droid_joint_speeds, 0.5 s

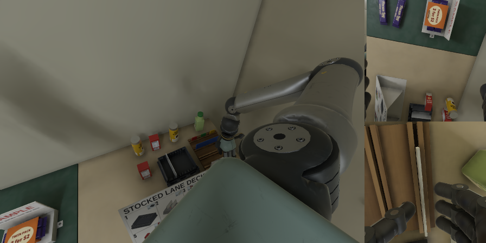R joints 58 95 -101 113 -54 -10 -54, 243 -503 88, -10 3 -99, -93 36 10, 22, tips 0 -21 145, 23 19 146, 0 19 147, -23 19 147. L joints 144 29 -134 94 -76 45 -53, 540 241 517, 0 0 -100, 97 -26 0, 126, tips 0 76 145, 23 -74 147, 0 -74 147, -23 -74 147. Torso joints 923. Base. Head -46 47. Camera 109 -59 798, 47 -48 -74, -72 -70 0

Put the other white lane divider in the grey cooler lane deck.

[-0.09, -0.08, -0.07, -0.10, 0.18, -0.02, -0.05, 0.96, 0.000, 0.018, 0.000, 0.000, -0.014, 0.002, 0.000, -0.022, 0.000, 0.000, -0.020, 0.000, 0.00, 0.00, 0.00, 0.01, 0.00, 0.00, 0.00, 0.00, 0.000, 0.000, 0.000, 0.000, 0.000, 0.000, 0.000, 0.000, 0.000, 0.000, 0.000, 0.000, 0.000, 0.000, 0.000, 0.000, 0.00, 0.00]
